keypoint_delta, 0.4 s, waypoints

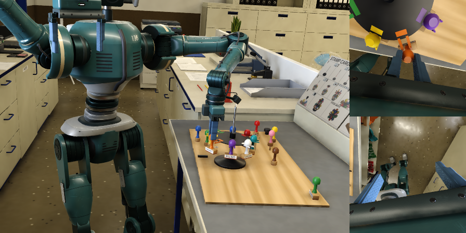R -240 141 1002, 0 100 0, -80 0 -60, 110. L 164 480 1328, 0 100 0, 11 0 -99, 23. Base. Camera 621, 2 30 95, 100 -5 0

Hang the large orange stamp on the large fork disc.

R500500500 L519509514497501524502501478 B500500500
